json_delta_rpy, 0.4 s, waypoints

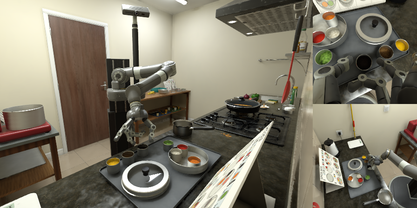R 629 8 81, 65 -1 -76, 1 -100 3, 67, tips 0 -46 176, 30 126 155, 0 44 178, -30 -25 119. Camera 1299 -174 419, -91 35 -22, 36 93 0

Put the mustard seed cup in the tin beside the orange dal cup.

{"arm": {"position": {"x": -0.4, "y": 0.0, "z": -31.6}, "thumb": {"thumb_x": 0.0, "thumb_y": 0.4, "thumb_z": 0.0}, "middle": {"middle_x": 0.0, "middle_y": 0.1, "middle_z": -0.1}, "ring": {"ring_x": 0.0, "ring_y": 0.4, "ring_z": -0.4}}}
